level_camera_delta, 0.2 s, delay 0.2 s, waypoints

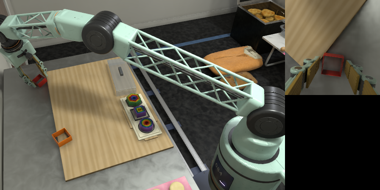R -534 880 1063, 13 96 23, -61 26 -75, 68. Base. Camera 925, 1 68 73, 100 -1 0

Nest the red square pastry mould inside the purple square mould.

R500500500500500500476 B500500500
